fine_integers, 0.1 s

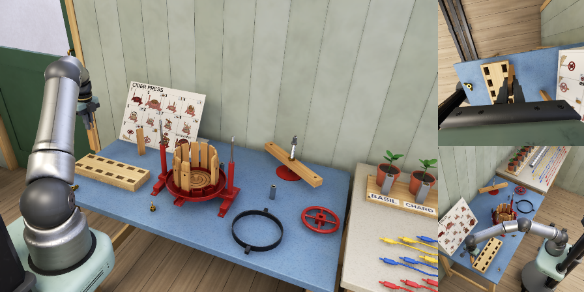R 581 402 179, 0 0 -100, 100 -7 0, 9. Base. Camera -348 -600 832, 79 33 -51, 40 -92 2
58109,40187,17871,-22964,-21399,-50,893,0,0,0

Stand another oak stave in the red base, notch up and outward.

57536,38551,23711,-23589,-20715,32,0,0,-8,0
